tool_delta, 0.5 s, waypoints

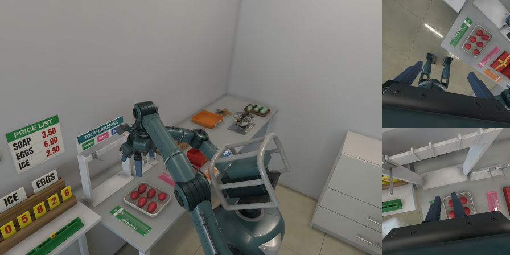R -253 790 1044, -36 90 24, 55 0 84, 26. L -119 604 772, 0 100 0, 23 0 97, 110. Base. Camera 1040, 4 50 87, 100 -8 0

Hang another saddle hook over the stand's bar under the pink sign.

R499674598500500500500 B500500500
